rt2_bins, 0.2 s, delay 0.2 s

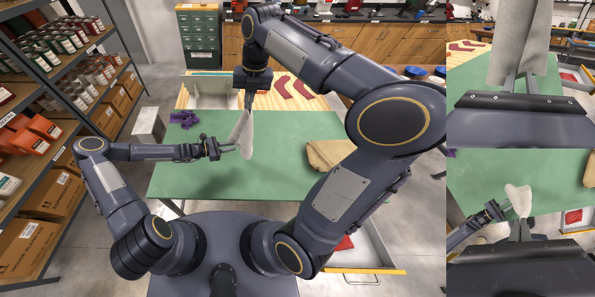R 468 -87 1252, 0 -1 -100, -12 -99 1, 2. L 469 -44 1002, 26 -96 -14, -97 -26 0, 22. Base. Head 0 55. Camera 45 1 1590, 57 0 -82, 0 -100 0

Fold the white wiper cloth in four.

0 128 128 128 128 128 128 255 128 128 128 128 128 128 205 128 128 128 128 128
